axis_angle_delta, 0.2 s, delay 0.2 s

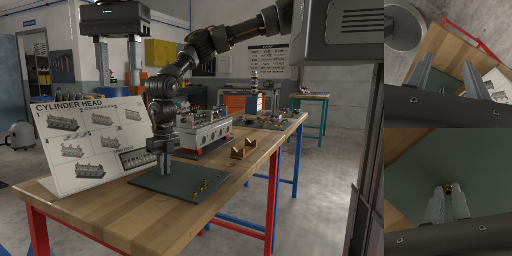R 519 -76 17, 0 0 -100, -56 -83 0, 13. L 447 281 335, 0 1 -100, 100 5 0, 48. Base. Camera 196 679 343, 27 -94 -21, -96 -28 0

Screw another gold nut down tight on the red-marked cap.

right position: 0.0 -0.2 1.2; rotation: 0.00 0.00 1.00 2.5; gripper: 0.0
left position: 0.0 0.0 0.0
base: 0.0 0.0 0.0
